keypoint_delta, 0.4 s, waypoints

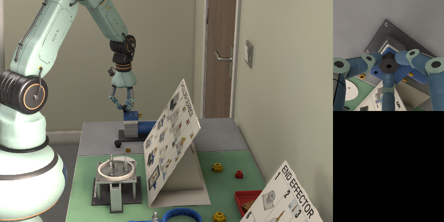R -160 756 1777, 0 100 0, 98 0 17, 22, tips 0 -18 146, 17 9 146, -17 10 146. Base. Camera 878, 0 40 92, 100 0 0

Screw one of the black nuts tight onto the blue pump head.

R500499499522501527478501474t500507497i488495494m509494495 B500500500
